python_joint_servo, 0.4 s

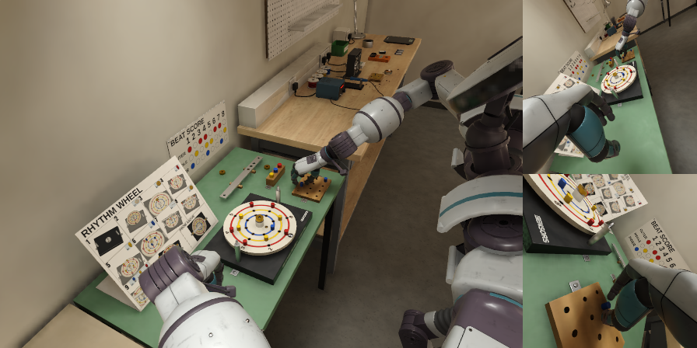R joints 110 73 -112 124 22 -44 49, 647 -320 38, 26 -24 -93, 85 51 11, 12, tips 21 35 153, 23 81 155, 9 54 93. L joints 96 83 -69 112 112 -62 -43, 597 388 215, 1 0 -100, -42 91 0, 42, tips 22 -27 153, 34 -89 154, 9 -89 154. Torso joints 446. Base. Camera 246 748 923, 39 -70 -60, -89 -46 -4
right.servo_j([1.925, 1.266, -1.960, 2.165, 0.381, -0.765, 0.850])
right.gripper.move(0.012)
right.move_thumb(0.021, 0.035, 0.153)
right.move_index(0.023, 0.081, 0.155)
right.move_middle(0.009, 0.054, 0.093)
left.servo_j([1.672, 1.444, -1.204, 1.953, 1.948, -1.083, -0.745])
left.gripper.move(0.042)
left.move_thumb(0.022, -0.027, 0.153)
left.move_index(0.034, -0.089, 0.154)
left.move_middle(0.009, -0.089, 0.154)
torso.move(0.446)
base.move(0.000, 0.000, 0.000)

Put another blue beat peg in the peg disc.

right.servo_j([1.923, 1.265, -1.960, 2.164, 0.380, -0.763, 0.850])
right.gripper.move(0.003)
right.move_thumb(0.021, 0.042, 0.153)
right.move_index(0.023, 0.076, 0.155)
right.move_middle(0.009, 0.054, 0.092)
left.move_thumb(0.022, -0.026, 0.153)
left.move_middle(0.009, -0.090, 0.154)
